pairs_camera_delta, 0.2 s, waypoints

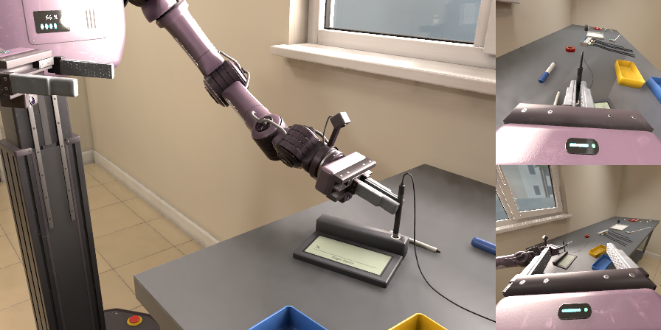R -207 -112 606, 99 10 -6, -9 35 -93, 110. L 240 65 778, 70 48 -53, -69 27 -67, 8. Camera 439, 0 -93 -37

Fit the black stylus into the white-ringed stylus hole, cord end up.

R: position x=+0 y=+0 z=+0 rotation rx=+0.0 ry=+0.0 rz=-0.1 | L: position x=+0 y=+5 z=+3 grip=-8
